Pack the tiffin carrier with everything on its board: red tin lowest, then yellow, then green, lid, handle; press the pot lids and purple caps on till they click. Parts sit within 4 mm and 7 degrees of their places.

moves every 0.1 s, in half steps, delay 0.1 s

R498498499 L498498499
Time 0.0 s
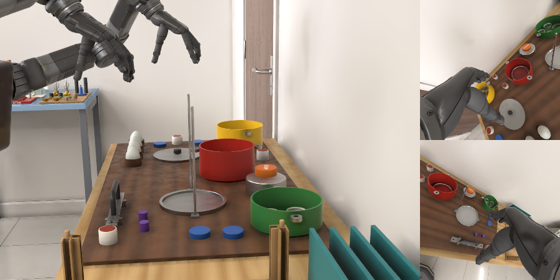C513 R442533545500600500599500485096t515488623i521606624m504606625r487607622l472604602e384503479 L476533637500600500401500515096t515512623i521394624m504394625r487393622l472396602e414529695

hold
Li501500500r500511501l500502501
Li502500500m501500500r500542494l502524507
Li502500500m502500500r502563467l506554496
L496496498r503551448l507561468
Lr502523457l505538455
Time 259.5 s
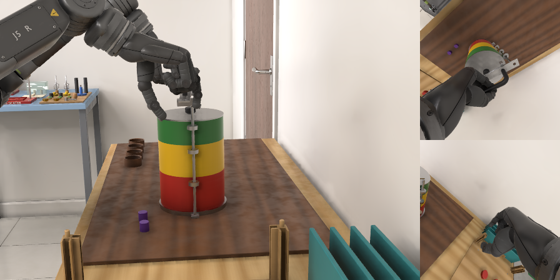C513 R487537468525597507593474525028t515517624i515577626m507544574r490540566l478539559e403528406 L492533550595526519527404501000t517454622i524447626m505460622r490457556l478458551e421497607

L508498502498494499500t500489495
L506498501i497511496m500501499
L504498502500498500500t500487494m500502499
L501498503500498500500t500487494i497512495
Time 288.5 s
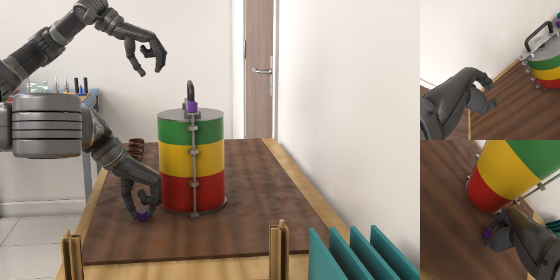C513 R463605527500600500594500533007t515530624i516561626m506544573r491540565l479539558e441538441 L461537609525597498404526508026t515474624i523432625m506433625r490460567l479461559e376524667

R497472501m500500497r500500497l501500497e498478504
R494448508e498464508
R492426520e500454513
R489408530m500500498r499501499l500501499e500446521
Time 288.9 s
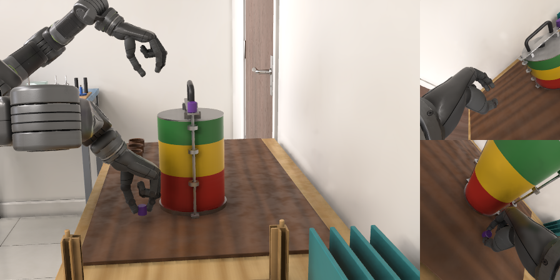C513 R462598528500600500594500533007t515530625i516561626m507544570r491540562l479539556e441532442 L461537609525597498404526508026t515474624i523432625m506433625r490460567l479461559e375524667

R488398536e499438531
R485394537e498438533
R485392537500498500500e492436537
R485392537
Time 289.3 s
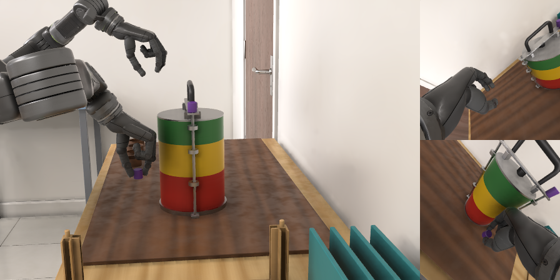C513 R460578536500600500594500533007t515530625i516561626m507544568r490541561l479540555e440519449 L461537609525597498404526508026t515474624i523432625m506433625r490460567l479461559e375524667

R487390538
R492394541
R503396547
R519408553
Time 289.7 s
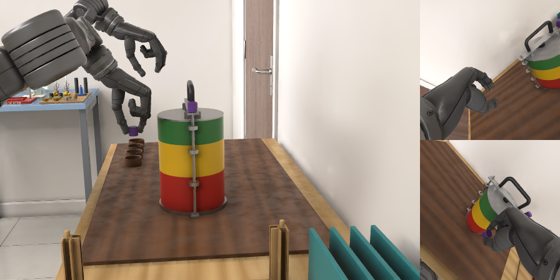C513 R458556545500600500594500534007t515530625i516561626m507544568r490541561l479540555e438509458 L461537609525597498404526508026t515474624i523432625m506433625r490460567l479461559e375524667

R541424560e497468566
R561442564e501480571
R578460566e506494578
R585472565
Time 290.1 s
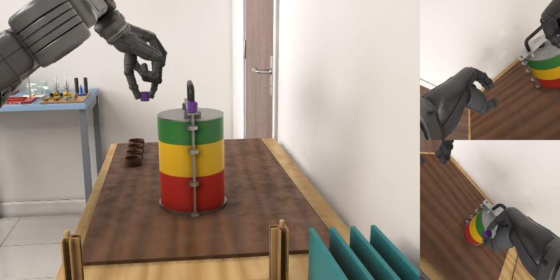C513 R467542557499600500594501534007t515530625i516561626m507544568r490541561l479540555e438504472 L461537609525597498404525508026t515474624i523432625m506433625r490460567l479461559e376524666

R588478564
R578484554
R557492541
R535500523
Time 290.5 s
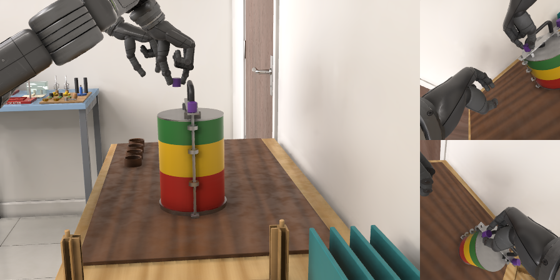C513 R484538570499600499594501534007t515530625i516561626m507544568r490541561l479540555e440507488 L461537609525597498404525508026t515474624i523432625m506433625r490460567l479461559e376524666

R514504507 L497496496
R503506499
R497504496
R497502496
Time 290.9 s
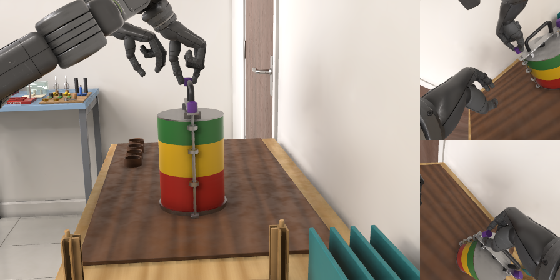C513 R487539573500600500594500534007t515530625i516561626m507544568r490541561l479540555e440508490 L461537608525597498404526508026t515474624i523432625m506433625r490460567l479461559e376524666

hold
hold
hold
R499498497
R499502497
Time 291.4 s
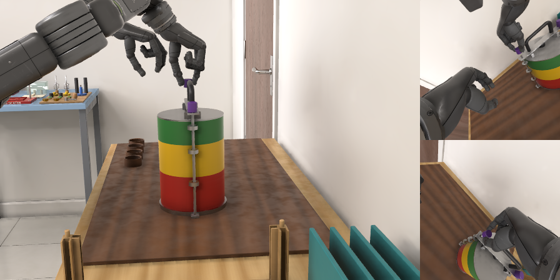C513 R487539572500600500594500534007t515530625i516561626m507544568r490541561l479540555e440508490 L461537609525597498404526508026t515474624i523432625m506433625r490460567l479461559e376524666

R498508499502500501500
R498510499501500503500
R498510499501500503500
R498508499
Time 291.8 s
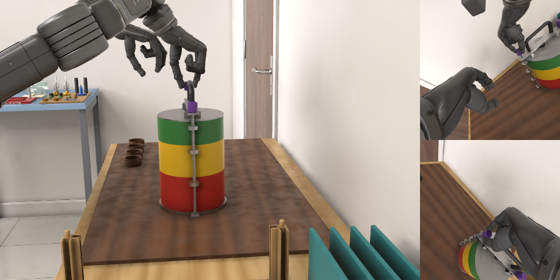C513 R488542573498600500594502534007t515530625i516561626m507544568r490541561l479540555e441510490 L461537609525597498404526508026t515474624i523432625m506433625r490460567l479461559e376524666

R498510499
R497510496
R497510496
R499510497
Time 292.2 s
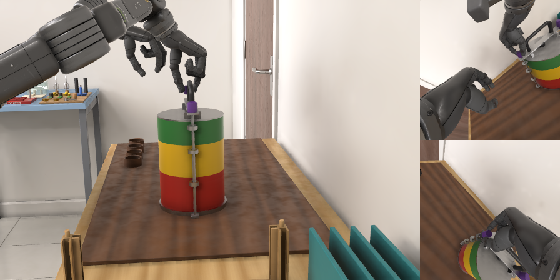C513 R487544573498600501594501534007t515530625i516561626m507544568r490541561l479540555e441511489 L461537609525597498404526508026t515474624i523432625m506433625r490460567l479461559e376524666

R499510497e499498502
R497508496
hold
hold
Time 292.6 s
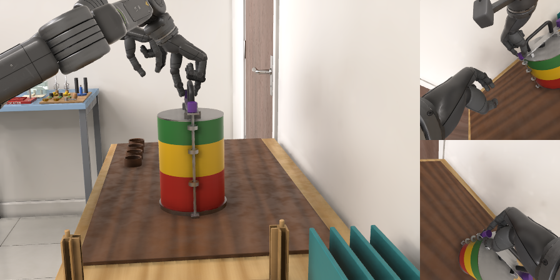C513 R487546573498600501594501534007t515531625i516561626m507544568r490541561l479540555e441511489 L461537609525597498404526508026t515474624i523432625m506433625r490460567l479461559e376524666

hold
Rt501505499
R498498499t500502500i500498500
Rt500499500i500501500
Rt500499500
Rt500498500i500502500
Rt500498500i499503500
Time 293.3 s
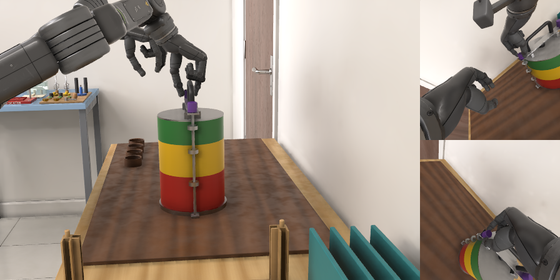C513 R488546573498600501594502534010t515529625i516563626m507544568r490541561l479540555e441511489 L461537609525597498404526508026t515474624i523432625m506433625r490460567l479461559e376524666

Rt500495500i499506500m500500501r500500501
Rt500497499i499505499m500500502r500500502l500500502
Rt500499499i500503499r500499503
Rm500500502r500499503
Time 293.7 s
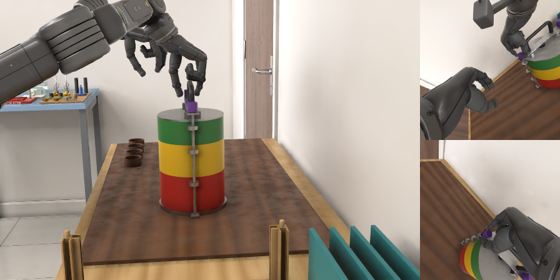C513 R487546573498600501594502534015t515525624i515568626m507544570r490541563l478540557e441511489 L461537609525597498404526508026t515474624i523432625m506433625r490460567l479461559e376524666

R499496497m500500502r500500502l500500502
R499486497i500499500m500500502r500500502
R499476497i500499500m499500502
R507470499m499500502
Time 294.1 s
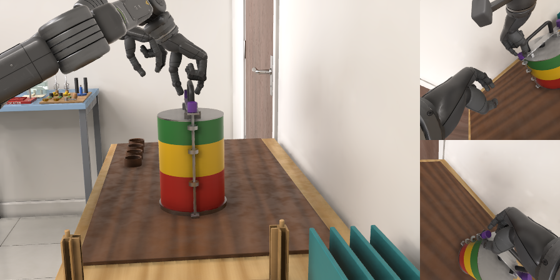C513 R488544573498600501594502534015t515526624i515568626m507544572r490540566l478540558e441510489 L461537609525597498404526508026t515474624i523432625m506433625r490460567l479461559e376524666

R517470502501500498500m500500502l501499501
R523480503
R523492503499500497500m500500501
R515502501
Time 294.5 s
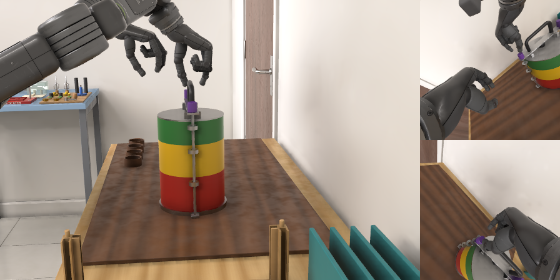C513 R492540574499600501594501534015t515526624i515568625m506543574r490540566l479539559e440510493 L461537609525597498404526508026t515474624i523432625m506433625r490460567l479461559e376524666

R505504498
R499506497
R497506496
R497510496
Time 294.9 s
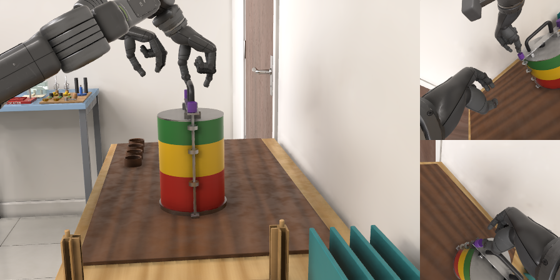C513 R493542574500600500594500534014t515526624i515567625m506543574r490540566l479539559e441511493 L461537609525597498404526508026t515474624i523432625m506433625r490460567l479461559e376524666

R499514497
R498520499
R498528499t500500501
R500534500
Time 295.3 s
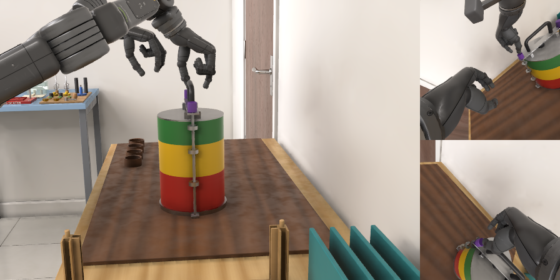C513 R493542574500600501594500534012t515528623i515567625m506543574r490540566l479539559e441511493 L460537608526597498404526508026t515474624i523432625m506433625r490460567l479461559e376524666

R503540499
R503540499t501497502
R504540500
Rt501495502
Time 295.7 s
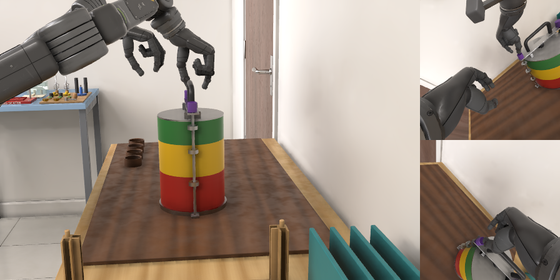C513 R492542573499600501594500534010t515530623i515567625m506543574r490540566l479539559e441512492 L460536608526597498404526508026t515474624i523432625m506433625r490460567l479461559e376524666

Rt501494502
Rt501493502
R504532502t501487502i500505500
R500512500500500500500t501479502i500511500
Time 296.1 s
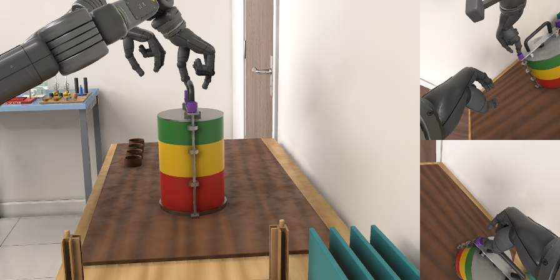C513 R493542573499600501594501534012t515529624i515568626m506543574r490540566l479539559e441512493 L460537608526597498404526508026t515474624i523432625m506433625r490460567l479461559e376524666

R496492498t501471501i500515500
R495472497t501468500i500512500e490480502
R480456487t500482498
R451448468t499502499
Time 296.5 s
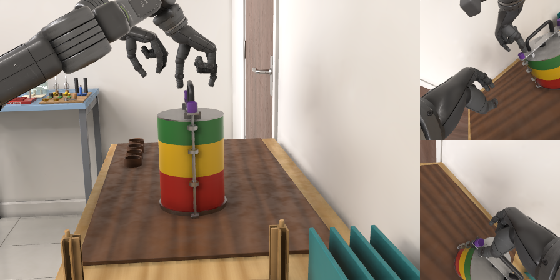C513 R492538573498600501594501534050t516499624i515584626m506543574r490540566l479539559e440509492 L461537609525597498404525508026t515474624i523432625m506433625r490460567l479461559e376524666

R426460452t499510500
R414474441
R409486436e486474418
R406488437t500502500e482476423
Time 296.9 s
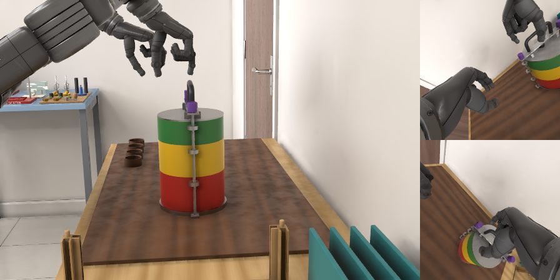C513 R476532562500600502594500534040t515508624i515584626m506543574r490540566l479539559e438503477 L461537608526597498404526508026t515474624i523432625m506433625r490460567l479461559e376524666

R414490444e482480436
R435494457
R458494473
R481498488
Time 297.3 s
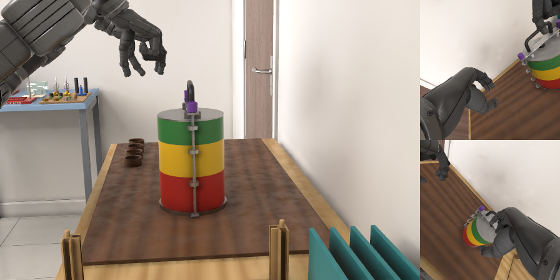C513 R462531554500600502594500534040t515509624i515584626m506543574r490540566l479539559e435500466 L461537609526597498404526508026t515474624i523432625m506433625r490460567l479461559e376524666

hold
hold
hold
hold
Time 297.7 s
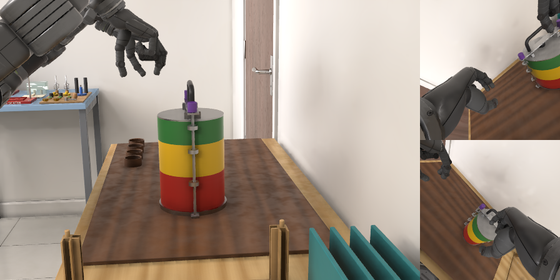C513 R462531553499600501594500534040t515509624i515584626m506543574r490540566l479539559e435500466 L461537609525597498404525508026t515474624i523432625m506433625r490460567l479461559e376524666

hold
hold
hold
hold
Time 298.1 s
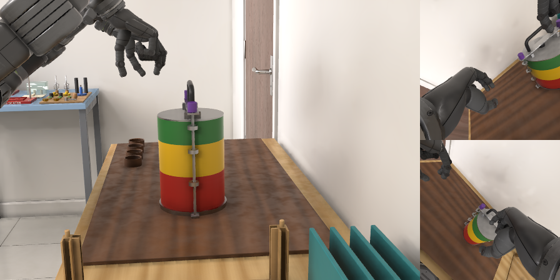C513 R462531553499600501594501534040t515509624i515584626m506543574r490540566l479539559e435500466 L461537609525597498404526508026t515474624i523432625m506433625r490460567l479461559e376524666

hold
hold
hold
hold
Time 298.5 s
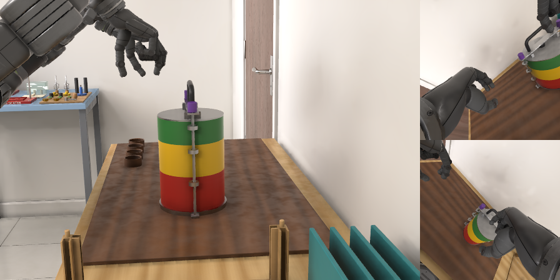C513 R462531553499600501594501534040t515509624i515584626m506543574r490540566l479539559e435500466 L461537609525597498404526508026t515474624i523432625m506433625r490460567l479461559e376524666

done
